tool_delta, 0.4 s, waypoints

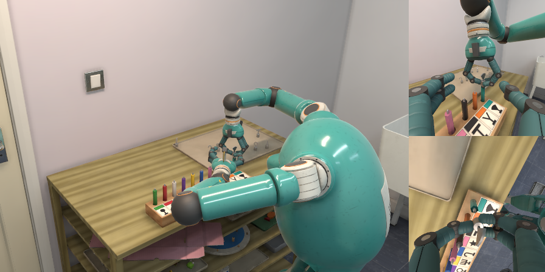R 145 850 1529, 8 100 -5, 90 -9 -42, 6, tips 0 -13 129, 12 11 131, -12 10 130. L 109 789 1432, 16 5 99, 98 7 -17, 79, tips 0 49 146, 12 -47 147, -12 -47 147. Base. Camera 977, 1 45 89, 100 -3 0

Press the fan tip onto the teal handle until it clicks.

R514497505499501507494t500504498i500495498m500496498 L495486564t500500500i500500500m500500500 B500500500
